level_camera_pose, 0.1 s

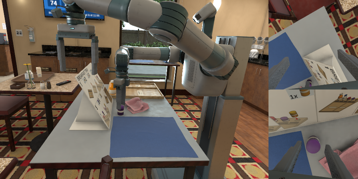R -59 388 930, 0 100 0, 27 0 96, 62. L -212 136 663, 0 100 0, -96 0 27, 128. Base. Camera 448, 1 30 95, 100 -5 0
R485597483500600500527500596062 L447534416500600500404500527128 B500500500

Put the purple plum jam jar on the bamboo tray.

R485602483500600500527500596062
